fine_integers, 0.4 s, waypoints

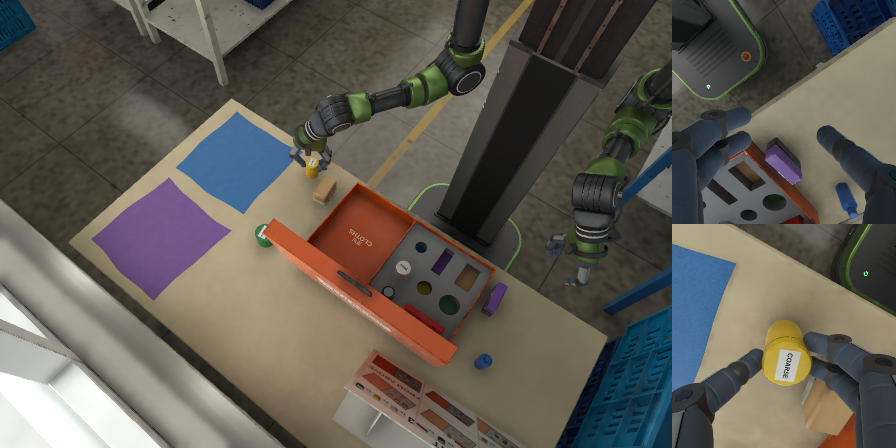R 370 -425 852, 0 0 -100, -53 85 0, 30, tips 0 -23 145, 12 24 146, -12 23 146. L 290 271 951, 0 0 -100, 65 76 0, 55, tips 0 37 146, 12 -35 146, -12 -35 147. Base. Camera 949 88 1964, -37 -27 -89, -60 80 1
36999,-42526,85225,-8590,30217,66,2963,0,-2315,14469,1151,2389,14647,-1151,2326,14636,29022,27140,95100,10845,29481,-38,5480,0,3667,14560,1151,-3530,14649,-1152,-3516,14666,0,0,0

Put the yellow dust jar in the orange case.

36969,-42572,88284,-8748,30239,7,1518,0,-1199,14118,1151,1325,14359,-1151,1269,14356,29054,27196,95069,10847,29487,-29,5542,0,3604,14566,1152,-3534,14655,-1151,-3554,14671,-32,23,0
